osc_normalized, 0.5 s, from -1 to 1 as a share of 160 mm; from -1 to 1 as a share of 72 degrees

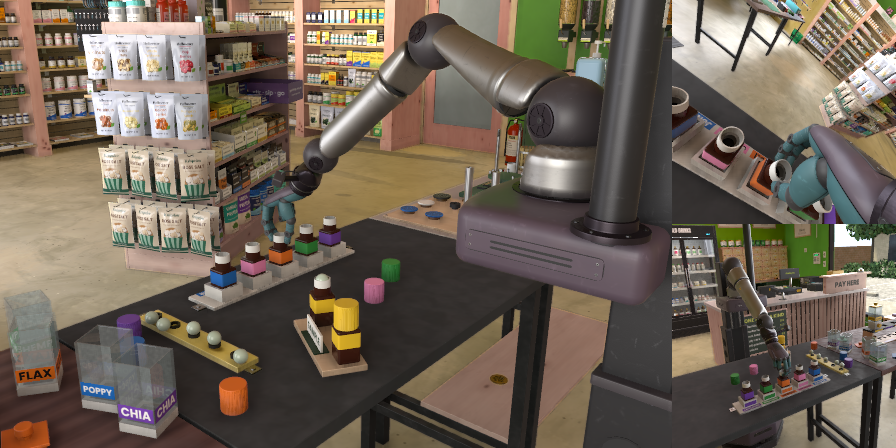R 739 -90 96, 2 0 -100, 100 0 2, 23, tips 13 24 124, 24 61 124, 6 62 122, -10 43 56, -22 42 51. Base. Camera -285 916 582, 62 -73 -30, -76 -65 0

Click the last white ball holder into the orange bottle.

[0.002, -0.001, -0.002, 0.000, 0.000, 0.000, 0.84, -0.004, 0.011, -0.006, 0.000, -0.006, -0.002, -0.001, 0.002, 0.002, 0.000, 0.000, 0.000, 0.000, 0.000, 0.000, 0.000, 0.000, 0.000]
